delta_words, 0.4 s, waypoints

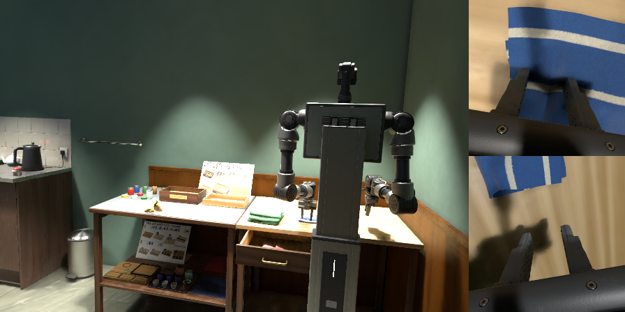R 805 522 1872, 3 95 32, 25 -32 91, 34. L 474 607 1972, 3 99 16, 96 1 -28, 43. Base. Camera 1423, 0 12 99, 100 -3 0

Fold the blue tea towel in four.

R right 0 L down 3 tipaway 0 close 11 B500500500
